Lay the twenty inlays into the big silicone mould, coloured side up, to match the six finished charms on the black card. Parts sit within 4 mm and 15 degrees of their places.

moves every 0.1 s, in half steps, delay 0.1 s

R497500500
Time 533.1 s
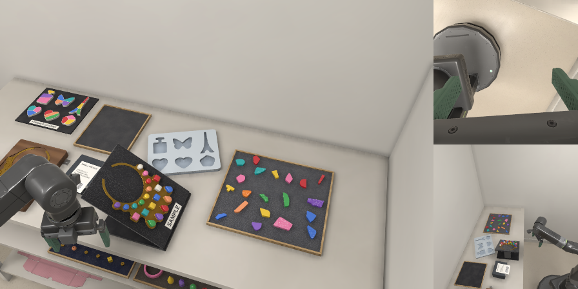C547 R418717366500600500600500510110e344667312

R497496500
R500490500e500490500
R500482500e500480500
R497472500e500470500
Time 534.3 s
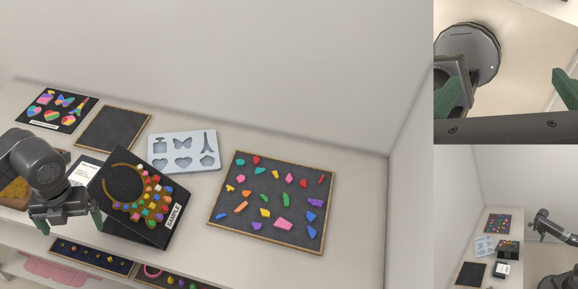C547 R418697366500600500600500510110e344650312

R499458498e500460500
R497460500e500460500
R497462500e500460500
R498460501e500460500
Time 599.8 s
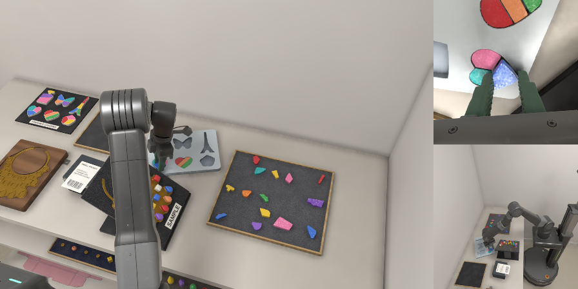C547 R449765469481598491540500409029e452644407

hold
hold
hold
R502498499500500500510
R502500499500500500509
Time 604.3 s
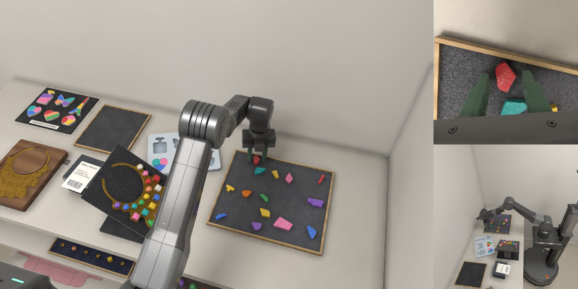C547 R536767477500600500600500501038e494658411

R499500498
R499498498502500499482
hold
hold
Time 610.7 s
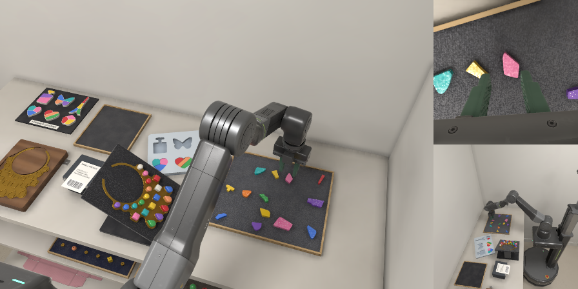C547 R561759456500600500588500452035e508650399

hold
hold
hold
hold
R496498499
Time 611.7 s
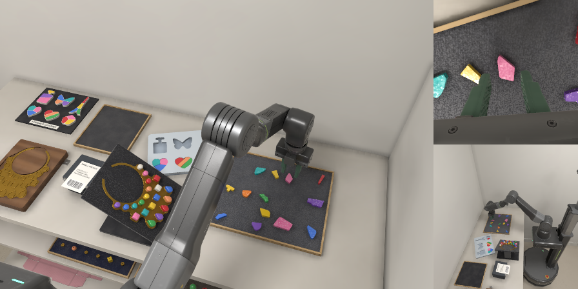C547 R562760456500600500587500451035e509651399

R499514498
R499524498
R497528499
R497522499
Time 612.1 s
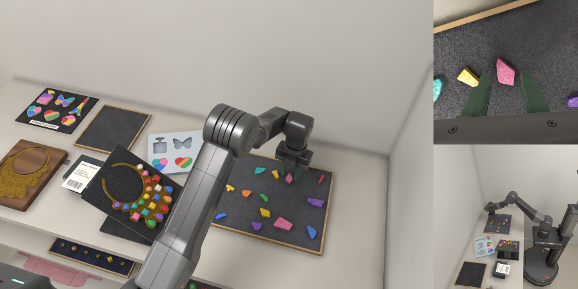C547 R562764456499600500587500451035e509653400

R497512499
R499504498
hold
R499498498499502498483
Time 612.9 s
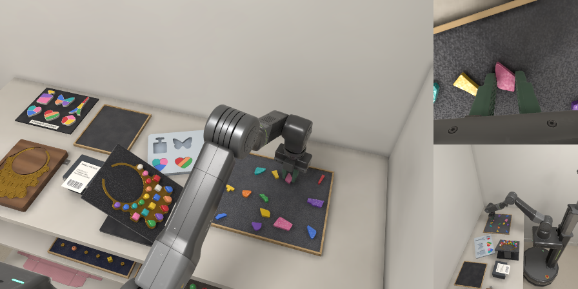C547 R562767456500600500587500450023e510655401

hold
hold
R499498498502500499495
hold
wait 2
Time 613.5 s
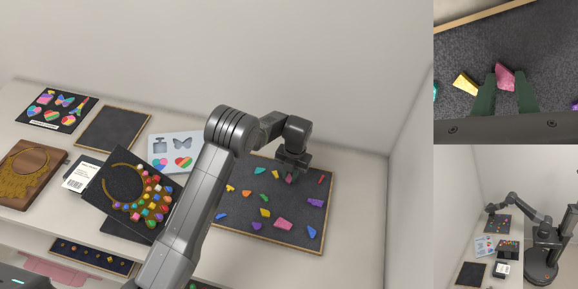C547 R562767456500600500587500450021e510654401

R497480499
R490462503500504500500
R456452514500522500500
R420456527500542500500
R394470535500560500500
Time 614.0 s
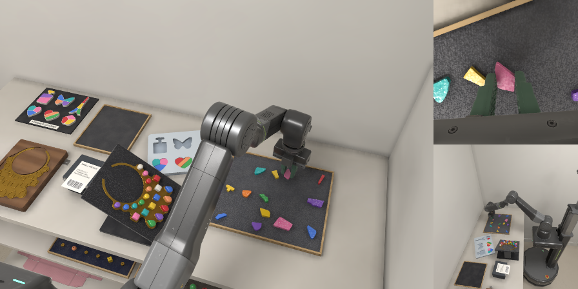C547 R560762457500600500585500447021e507650400

R384488538498572501500
R380498539501580502500
R381500541501586502500
R381498541500586500500
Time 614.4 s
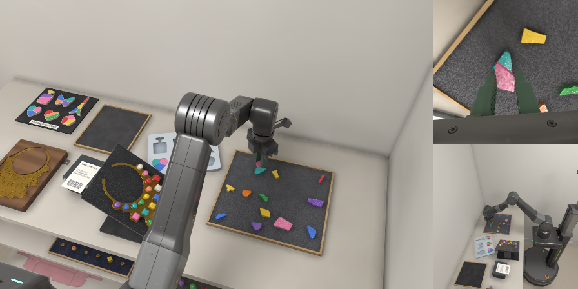C547 R534757466500600500544500410021e492645402

R380500539500584500500
R382500538502578499500
R386504537500568500500
R405518531501552502500
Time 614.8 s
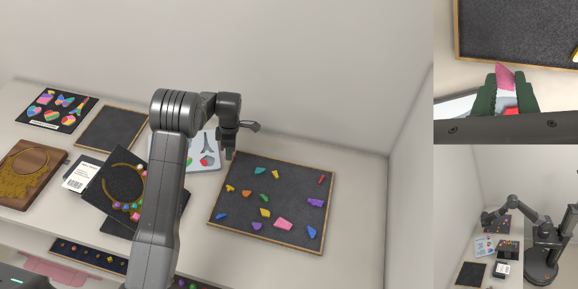C547 R508757475501600500482500402021e478644406

R430530524501534502500
R464530511500516500500
R490526501
R499514498
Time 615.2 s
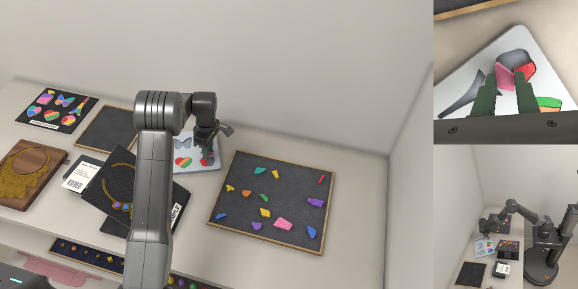C547 R492763480501600499456499410021e469648410

R501504497503500501500
hold
hold
hold
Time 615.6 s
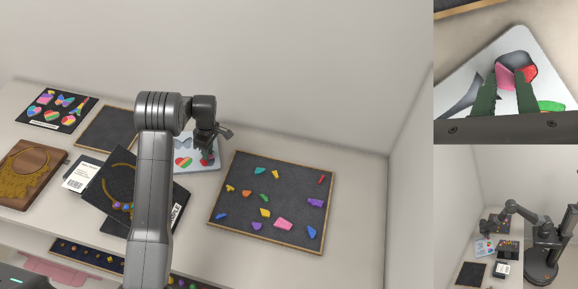C547 R492765480500600500456500410021e470649411

hold
R501498497
R504498499
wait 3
R499498496
hold
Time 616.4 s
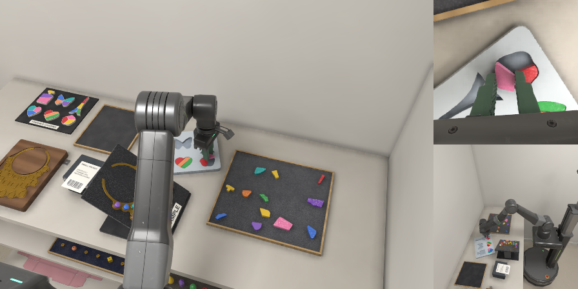C547 R492765481500600500456500410021e470649411

hold
hold
R499506498
R499512498
R499510498500498500500
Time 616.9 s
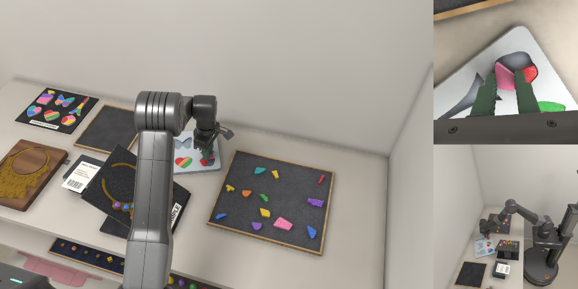C547 R492766480500600500456500410021e470649411

R500502500500496500500
hold
hold
hold
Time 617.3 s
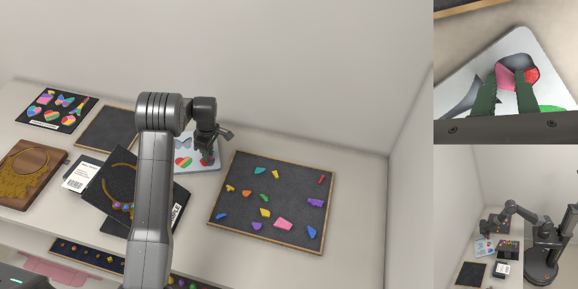C547 R492767481500600500457500410021e470650412

R499498498500500500510
R499498498500500500509
hold
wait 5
R501480497500496500506
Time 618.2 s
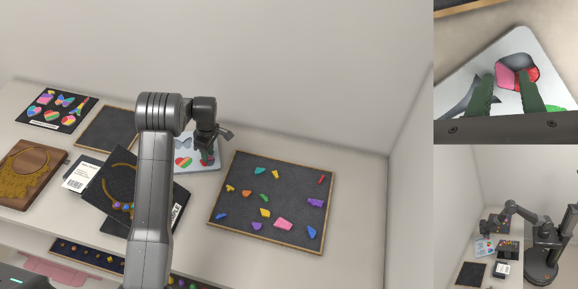C547 R492767481500600499457500410030e470650412

R506464492500488500500
R522460470502462499500
R540466446500436500500
R548478437500422500500
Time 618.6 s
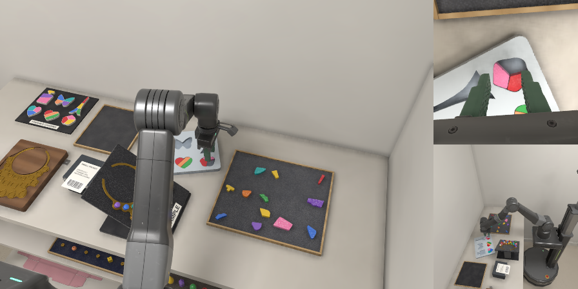C547 R495760476500600500477500403036e471646408

R546490440500416500500
R544498445500414500500
R539498448500416500500
R537498451498416501500
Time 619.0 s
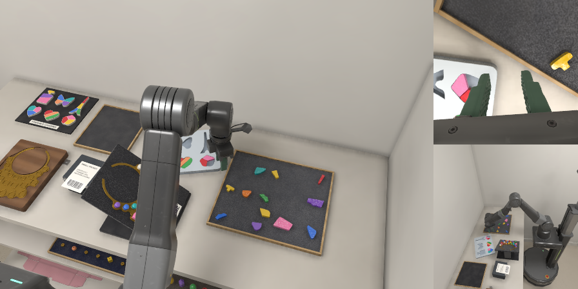C547 R505758464500600500540500408036e476638401

R536498453500416500500
R535500451500414500500
R535498451499414498500
R534498454499416498500
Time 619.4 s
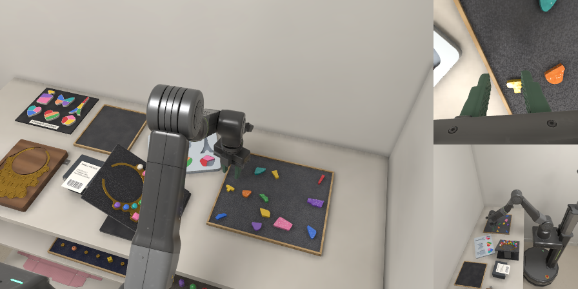C547 R512759455500600500583501444036e481635397

R534498454500416500500
R536498453500416500500
R535498451500416500500
R537500451500414500500
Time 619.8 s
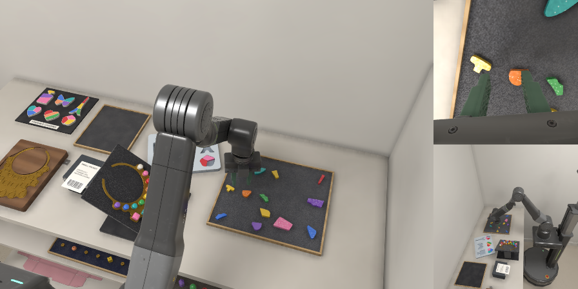C547 R521758443500600500599500513036e485632392

R539500448499414498500
R542498445499416498500
R544498440500418500500
R542502441500428500500
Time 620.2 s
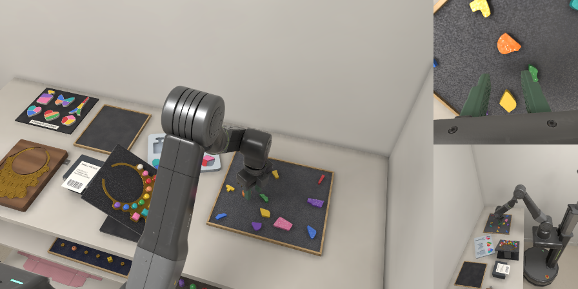C547 R530758432500600500571500570036e491629387

R539502448499442498500
R526506463499462498500
R516508478500480500500
R507506489500492500500
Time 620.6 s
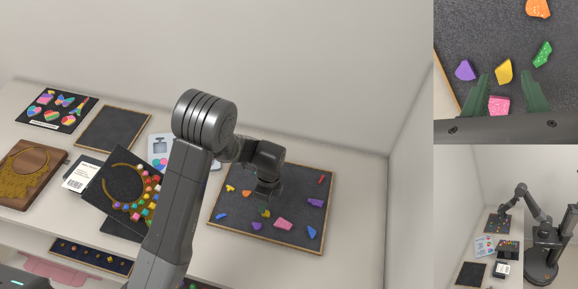C547 R537759423500600500542500591036e496628383

hold
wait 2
R497498499
hold
R496498499
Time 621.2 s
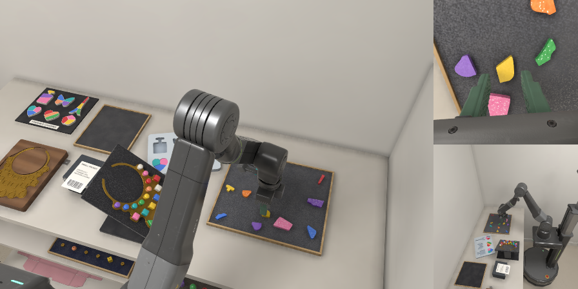C547 R538760422500600500539500592036e497628383

hold
hold
hold
R499506498
R499516498
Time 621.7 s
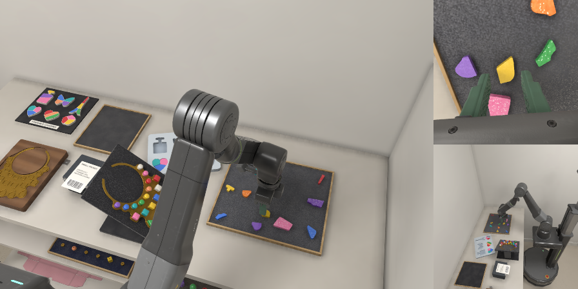C547 R538760422500600500539500592036e497628383

R499524498
R497528499
R497524497
R499514498
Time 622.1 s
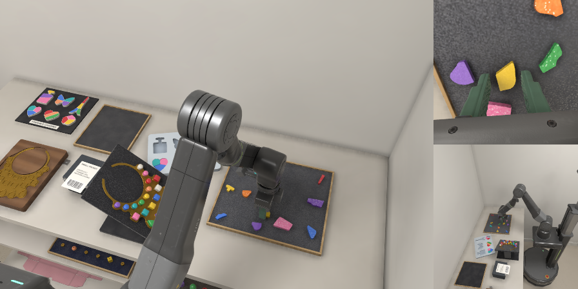C547 R538765421500600500539500592036e498631385

hold
hold
R497498499500500500484
hold
hold
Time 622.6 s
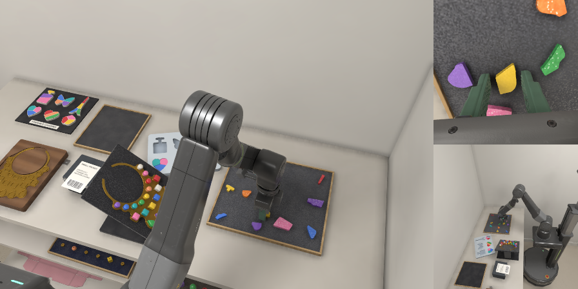C547 R538767421500600500539500592036e499632386

hold
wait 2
R499482498500502500495
R495464504500506500500
R473454529500520500500
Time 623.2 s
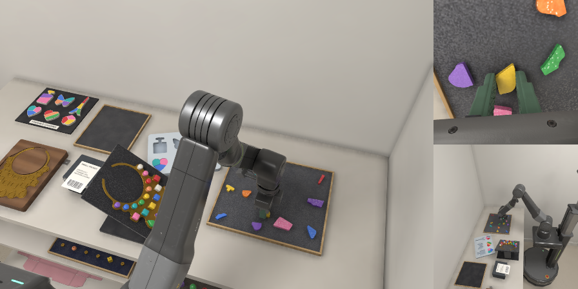C547 R538766421500600500539500592023e499631386

R451454557500538500500
R434470579500554500500
R427488589500566500500
R423498591500574500500
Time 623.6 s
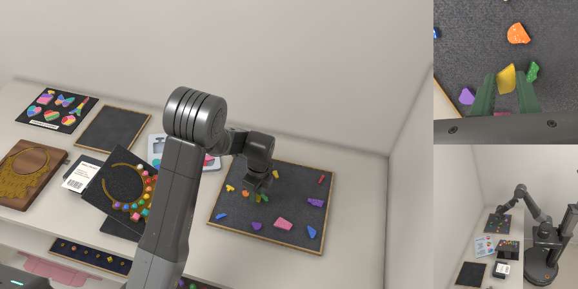C547 R529757433500600500562500578023e490628386

R425500590502578499500
R425498590503580501500
R425500590501578502500
R425500590501572502500
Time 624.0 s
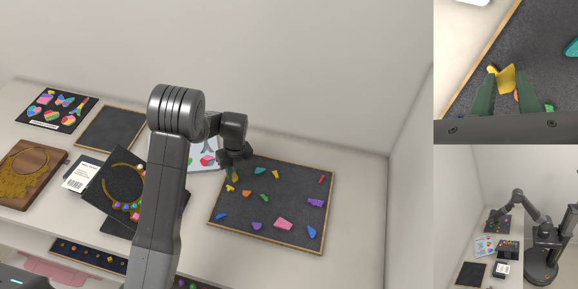C547 R512757453500600500595500531023e481633395

R428506587502564499500
R442518570502546499500
R457532551501530502500
R479532525501516502500
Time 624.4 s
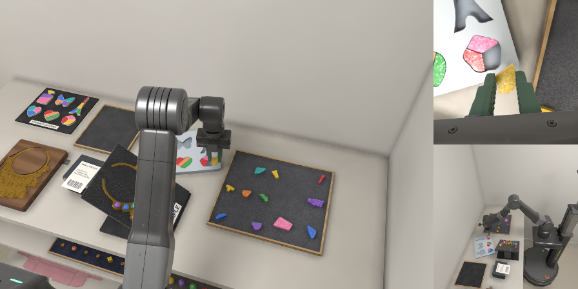C547 R498759471501600500599499488023e472642405

R494526506
R501512497
hold
hold
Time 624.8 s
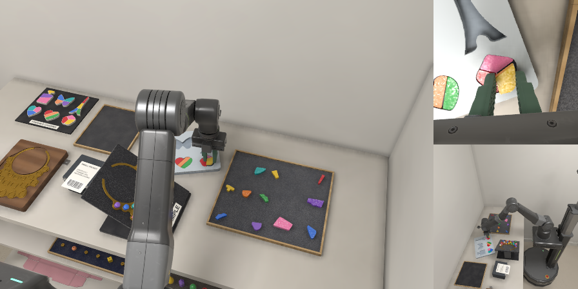C547 R494765476500600500598500478023e471647409

hold
hold
hold
R501498497
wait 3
R501506497
R501512497
